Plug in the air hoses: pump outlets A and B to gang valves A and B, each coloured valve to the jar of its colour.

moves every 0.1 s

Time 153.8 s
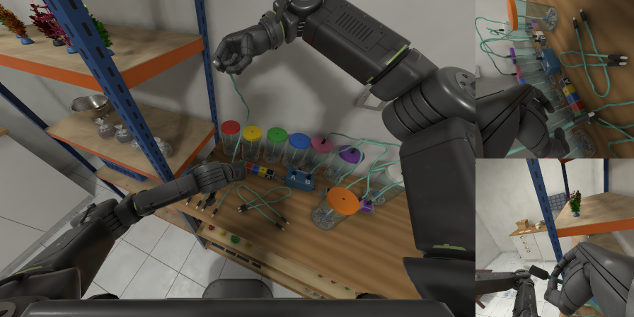C549 R491534338459558429414500550000t515531590i516545592m506538553r491536547l482535543e576535305 L494620338476567570403478488016t514480591i514441591m505463562r491467556l482467550e414602285 E500549

L495511505499500501500t500498500i500503500
L491521512498500502500t501496500i501505500
L490522516t501496500
L493515516t501497500i501505500
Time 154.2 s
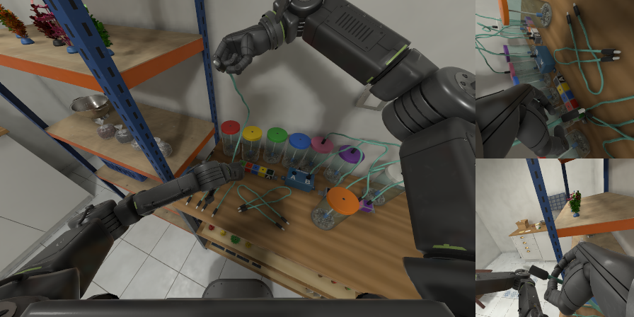C549 R491534338459558429414500550000t515531590i516545592m506538553r491536547l482535543e576535305 L492625341474568569404476488010t514477591i515445592m505463562r491467556l482467550e413602285 E500549

L496507511499500500500t500498499i500505500
Lt500498499i500505500
Lt500497500i500505500
Lt500497500i501505500
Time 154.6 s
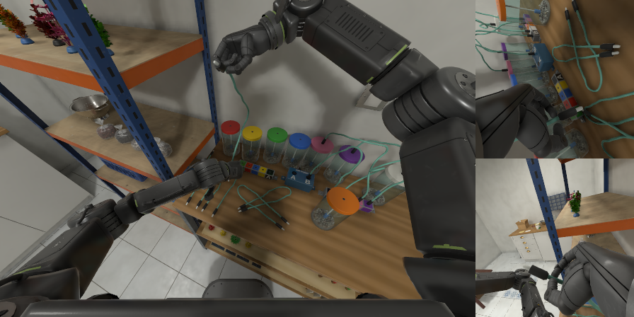C549 R491534338459558429414500550000t515531590i516545592m506538553r491536547l482535543e576535304 L491627344474569568404476488004t515474590i515451592m505464562r491467556l482467550e413602285 E500549

Lt500497500i501505500
Lt500497500i501505500
Lt500496500i501505499
Lt500496500i501505499
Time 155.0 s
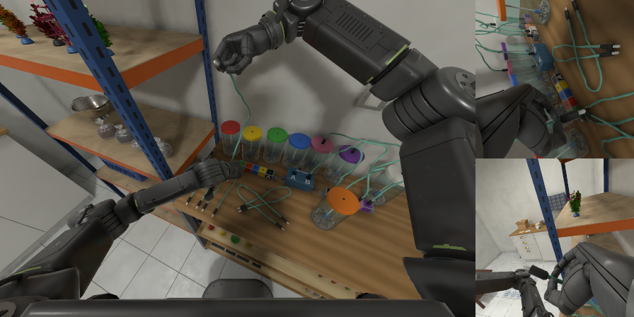C549 R491534338459558429414500550000t515531590i516545592m506538553r491536547l482535543e576535304 L491627344474569568404476488000t515471591i516456593m505464562r491467556l482467550e413602285 E500549

Lt499495499i500505498
Lt500498499i500502499
Lt501489494i502511493m500500499r500499498l500500499
Lt502480487i504518485m500500497r500500497l500500498
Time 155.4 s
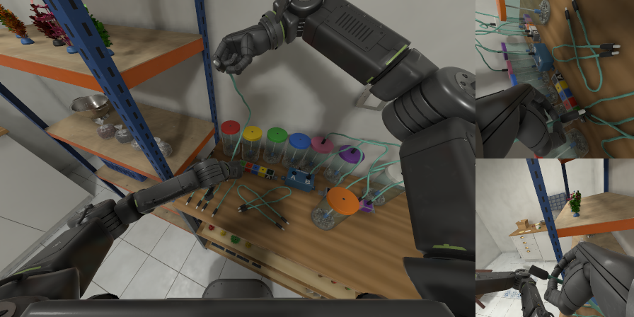C549 R491534338459558429414500550000t515531590i516545592m506538553r491536547l482535543e576535305 L491627344474569568404476488000t515471591i516456593m505464562r491466555l482467549e413602285 E500549

Lt504475481i506522478l501500498
Lt504475482i506522479m500500497r500500498l501500498
Lm500500497r500500498l501500498
Lr500500498
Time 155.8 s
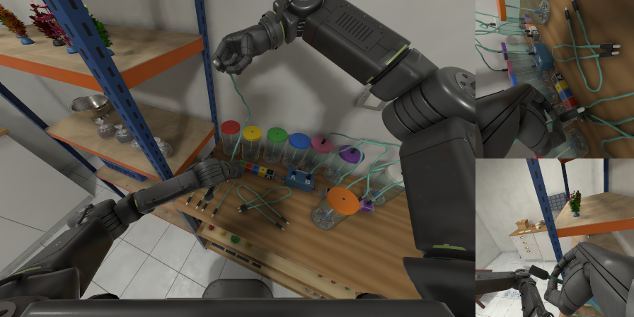C549 R491534338459558429414500550000t515531590i516545592m506538553r491536547l482535543e576535304 L491627344474569568404476488000t515470590i516456592m505463558r492466552l483467547e413602285 E500549

R504503498502500499500 L498499501t503480487i505519484m500500497r500500498l500500498
R509509497506500497500 L494499505501499498500t502484491i504516489r500500498
R515520498511500494500 L493498511502498496500t501488493i503513491m500500498r500500498l500500498
R518534499516500491500 L494497517502497494500t501487493m500500498r500500498
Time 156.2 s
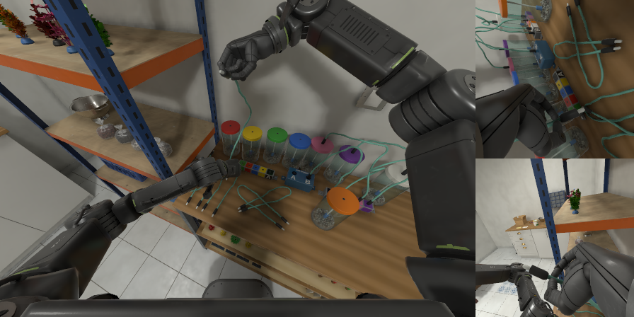C549 R495539338462565434414500550000t515531590i516545592m506538553r491536547l482535543e579535304 L489627347475569568403479487000t515470591i516456593m505463555r492467550l482467545e412601284 E500549

R520547503519500490500e521506492 L498496521503497493500m500500498r500499498l500499498
R520556505521500489500 L501495524503496492500t501486492i503514490m500499498
R520560507521500488500 L504495526503496492500t501485492r500499499
R519562508522500488500 L506494526503497493500i503515489r500499499l500499499
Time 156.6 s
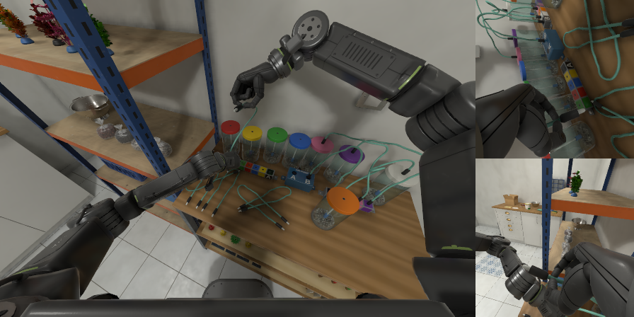C549 R502558341471583452414499551000t515531590i516545592m506538553r491536547l482535543e586538301 L490626356478569569402488482000t515470591i516456593m505462553r492466548l482466543e413601285 E500549

R519561509522500488500 L507493526503497493500t502483490i504516488
R518559509522500488500e515510493 L507492526504497493500t502481488i504518486r500499499
R518556509522500488500e515508492 L508492526504497494500t502483490i504516488
R517554509522500488500e511507494 L508491526504498494500t502481488i504518486r499499500
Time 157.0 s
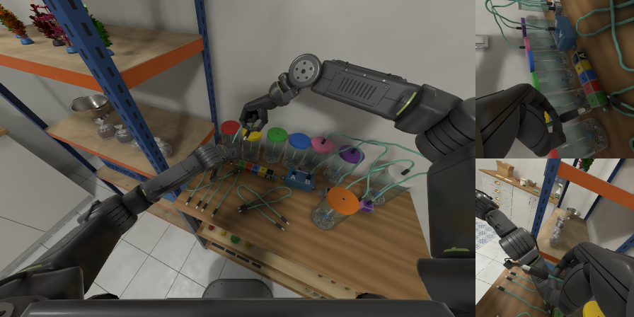C549 R508580345484596476414499550000t515531590i516545592m506538553r491536547l482535543e592543298 L492624365481568571403496478000t515470591i516456592m505462553r492465547l482465542e417601288 E500549

R516551509522500488500e509508495 L509490525504499495500t503479487i505519484
R516548509521500488500e507507496 L509489525504499495500t503477484i505521481
R515544510522500489500e508506495 L510488524504499495500t504475482i506522479
R515541509522501489500e505505497 L510486524505500496500t503477484i505521481
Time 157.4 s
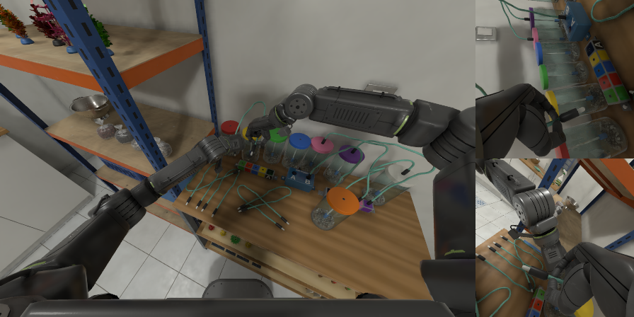C549 R515597350498600501414498550000t515531590i516545592m506538553r491536547l482535543e596545295 L496620374484566574403503477000t515470591i516456592m505462553r491464547l482465542e422600291 E500549

R514538509522501489500 L511486523505500497500t504476482i506523479
R514536509522501488500 L511485523505501497500t503478485i505521482
R513534510522500488500 L511484522505502498500t503480487i505519484r500499499
R513532510522500488500 L512483522505503498500t502483490i504516488m500499499
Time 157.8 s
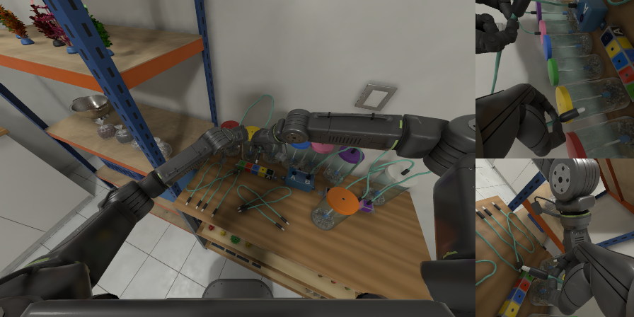C549 R520609354512596526414497550000t515531590i516545592m506538553r491536547l482535543e597548295 L500615383487562577403507478000t515470591i516456593m505462553r491464547l482465542e427597295 E500549

R512530511522501488500 L513482521505503499500t501487493i503513491
R511528512522501489500 L514481521505504500500
R510527513522501489500 L515480520505504501500t501486492i503514490
R510527513522501488500 L515480520505505501500t501487493i503513491m500501501
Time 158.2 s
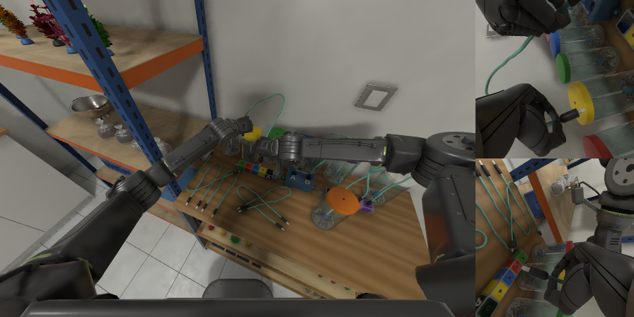C549 R524619359525584548414496550000t515531590i516545592m506538553r491536547l482535543e597557295 L505609391491558581402508483000t515470591i516456593m505461552r491463547l482465542e432592300 E500549

R509528514522501488500 L517480519505506501500
R509529515522502488500 L517481519505507502500
R508530516522502488500e488534501 L518483518505508502500
R508531517522502488500e484535502 L518486516505508503500
